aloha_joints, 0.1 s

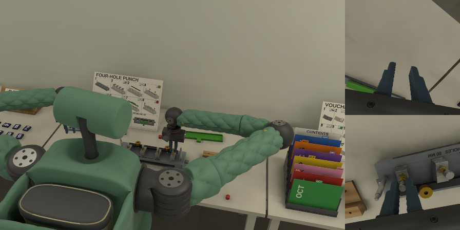R joints 88 44 -102 117 -98 78 -106, 663 -128 101, 0 0 -100, 0 100 0, 12. L joints 103 74 -111 125 88 -80 71, 603 393 172, 0 -1 -100, -34 94 -1, 26. Torso joints 668. Base. Camera -670 -395 1296, 79 16 -59, 21 -98 2
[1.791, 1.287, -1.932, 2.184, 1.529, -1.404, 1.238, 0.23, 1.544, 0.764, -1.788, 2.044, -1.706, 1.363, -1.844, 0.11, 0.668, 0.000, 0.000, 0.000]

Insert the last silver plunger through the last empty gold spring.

[1.791, 1.287, -1.932, 2.184, 1.529, -1.404, 1.238, 0.23, 1.538, 0.763, -1.791, 2.040, -1.713, 1.359, -1.844, 0.00, 0.668, 0.000, 0.000, 0.000]
